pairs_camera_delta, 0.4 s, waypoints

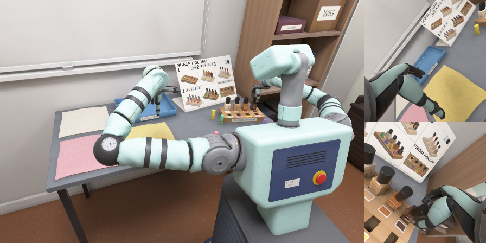R 437 -138 1296, -2 83 56, -11 -56 82, 40, tips 12 13 104, 17 65 105, 3 66 105. L -112 -59 922, -4 83 56, 25 55 -79, 81, tips 13 10 103, 18 -89 104, 3 -89 105. Base. Camera 707, 4 -82 -56

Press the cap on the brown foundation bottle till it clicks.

R: position x=+0 y=-7 z=-5 grip=-1 thumb thumb_x=+0 thumb_y=+0 thumb_z=+0 index index_x=+0 index_y=+0 index_z=+0 middle middle_x=+0 middle_y=+0 middle_z=+0 | base forward=+0 left=+0 turn_left=+0.0
